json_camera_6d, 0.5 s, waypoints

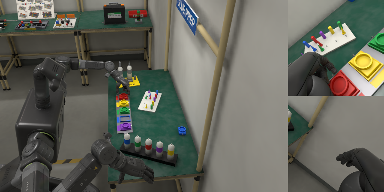R -35 321 1034, 0 80 59, 98 -12 16, 96, tips 15 -12 123, 21 106 124, 4 106 125, -13 107 122, -28 104 102. L -145 -13 1877, -3 89 45, -98 -11 16, 40, tips 15 -9 124, 15 -83 125, 6 -44 71, -10 -41 63, -21 -39 57. Base. Camera 1898, 0 -80 -60
{"right": {"position": [-0.035, 0.321, 1.034], "rotation": [-0.197, -0.583, 0.789, 0.980, -0.118, 0.157], "gripper": 0.096, "thumb": [0.015, -0.012, 0.123], "index": [0.021, 0.106, 0.124], "middle": [0.004, 0.106, 0.125], "ring": [-0.013, 0.107, 0.122], "little": [-0.028, 0.104, 0.102]}, "left": {"position": [-0.145, -0.013, 1.877], "rotation": [-0.198, 0.435, -0.878, -0.980, -0.113, 0.165], "gripper": 0.040, "thumb": [0.015, -0.009, 0.124], "index": [0.015, -0.083, 0.125], "middle": [0.006, -0.044, 0.071], "ring": [-0.010, -0.041, 0.063], "little": [-0.021, -0.039, 0.057]}, "base": [0.000, 0.000, 0.000]}

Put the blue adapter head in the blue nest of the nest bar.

{"right": {"position": [-0.035, 0.321, 1.034], "rotation": [-0.197, -0.583, 0.788, 0.980, -0.118, 0.158], "gripper": 0.096, "thumb": [0.015, -0.012, 0.123], "index": [0.021, 0.106, 0.124], "middle": [0.004, 0.106, 0.125], "ring": [-0.013, 0.107, 0.122], "little": [-0.028, 0.104, 0.102]}, "left": {"position": [-0.143, -0.023, 1.868], "rotation": [-0.206, 0.441, -0.873, -0.978, -0.120, 0.170], "gripper": 0.039, "thumb": [0.015, -0.010, 0.124], "index": [0.015, -0.083, 0.125], "middle": [0.006, -0.044, 0.074], "ring": [-0.010, -0.041, 0.066], "little": [-0.021, -0.039, 0.059]}, "base": [0.000, 0.000, 0.000]}
